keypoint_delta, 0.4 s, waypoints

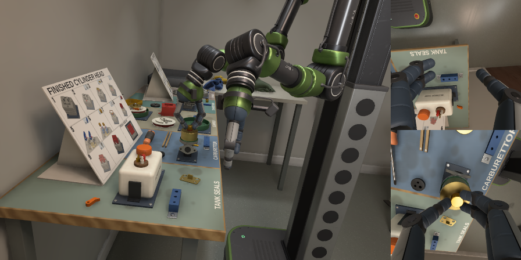R 8 303 885, 7 100 -1, 94 -6 32, 12, tips 0 -15 145, 12 15 146, -12 13 146. L 101 250 550, 0 100 0, -22 0 -97, 68, tips 0 43 145, 12 -42 147, -12 -42 147. Base. Camera 426, 3 34 94, 100 -9 0

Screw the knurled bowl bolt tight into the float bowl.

R501502506513498514482499466t500511496i500490496m500492497 L500500500499500495501500504t500500500i500500500m500500500 B500500500
